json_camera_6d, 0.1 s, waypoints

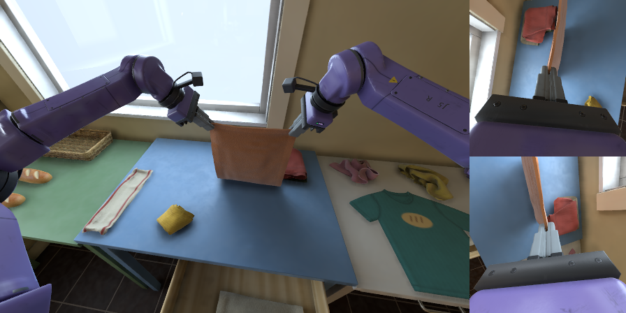R 175 -74 507, -20 40 90, 13 -89 43, 4. L -79 -97 536, 59 41 70, -12 90 -43, 3. Base. Head 9 41. Camera 1452, 0 -75 -66
{"right": {"position": [0.175, -0.074, 0.507], "rotation": [-0.971, -0.203, -0.128, 0.131, -0.895, 0.427], "gripper": 0.004}, "left": {"position": [-0.079, -0.097, 0.536], "rotation": [0.801, -0.164, -0.576, -0.124, 0.895, -0.428], "gripper": 0.003}, "base": [0.000, 0.000, 0.000], "head": [0.151, 0.721]}

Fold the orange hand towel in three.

{"right": {"position": [0.172, -0.028, 0.500], "rotation": [-0.971, -0.204, -0.127, 0.130, -0.892, 0.434], "gripper": 0.006}, "left": {"position": [-0.084, -0.051, 0.528], "rotation": [0.805, -0.174, -0.567, -0.127, 0.883, -0.452], "gripper": 0.001}, "base": [0.000, 0.000, 0.001], "head": [0.142, 0.720]}
